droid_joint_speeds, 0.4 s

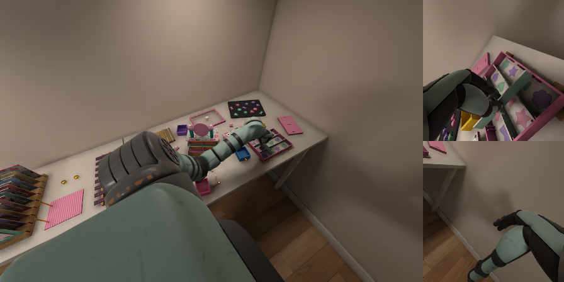R joints 46 65 -40 139 83 -113 110, 398 -200 236, 0 0 -100, 100 0 0, 81, tips 13 -10 103, 18 89 104, 3 90 105. L joints 21 20 2 88 38 -76 15, 551 319 52, 9 11 -99, -99 14 -8, 0, tips 13 -34 104, 18 -44 105, 4 -44 104. Torso joints 310. Base. Head 55 47. Camera 70 65 637, 34 56 -75, 82 -57 -5

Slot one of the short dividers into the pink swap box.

[0.00, 0.00, 0.00, 0.00, 0.00, 0.00, 0.00, 0.00, 0.000, 0.000, 0.000, 0.000, 0.000, 0.000, 0.000, 0.000, 0.000, 0.00, 0.00, 0.01, -0.05, 0.04, 0.05, -0.02, 1.00, 0.000, 0.000, 0.000, 0.000, 0.000, 0.000, 0.000, 0.000, 0.000, 0.000, 0.000, 0.000, 0.000, 0.00, 0.00]
